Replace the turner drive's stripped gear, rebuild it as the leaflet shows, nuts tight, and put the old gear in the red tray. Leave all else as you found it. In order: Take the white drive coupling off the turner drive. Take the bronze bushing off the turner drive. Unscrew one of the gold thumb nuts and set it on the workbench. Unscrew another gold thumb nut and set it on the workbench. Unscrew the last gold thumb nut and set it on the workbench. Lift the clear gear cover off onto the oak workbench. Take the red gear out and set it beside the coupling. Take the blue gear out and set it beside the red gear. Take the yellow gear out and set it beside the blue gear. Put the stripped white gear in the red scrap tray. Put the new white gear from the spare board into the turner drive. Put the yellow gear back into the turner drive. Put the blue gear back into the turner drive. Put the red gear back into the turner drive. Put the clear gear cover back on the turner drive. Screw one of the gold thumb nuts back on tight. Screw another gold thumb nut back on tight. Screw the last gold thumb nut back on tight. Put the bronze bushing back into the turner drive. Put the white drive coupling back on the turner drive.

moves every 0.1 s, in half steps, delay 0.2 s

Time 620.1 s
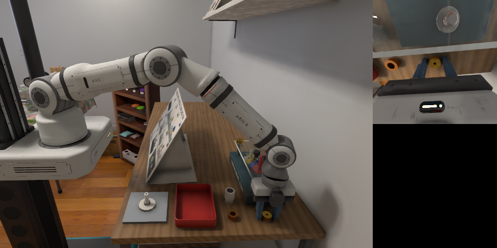C523 R562634373500600500600500501038e487523395

R500424507500512500500
R498404513500522500500
R497392523500538500500
R496392533501556502500
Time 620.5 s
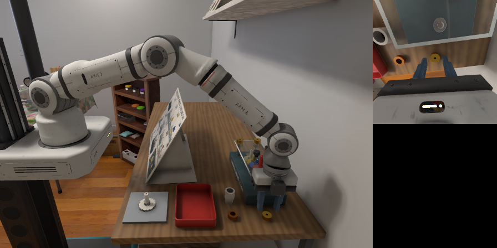C523 R562620375501600500600499493038e484513396

R495402547501582502500
R493414560501602502500
R492432567499612503500
R493448568499616503500
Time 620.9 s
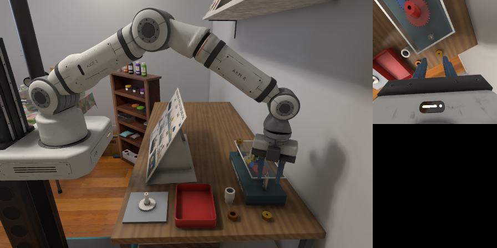C523 R562601382501600500586499450038e480503400

R495466567501618502500
R493474568500618500500
R493482568500618500500
R493488568501618502500
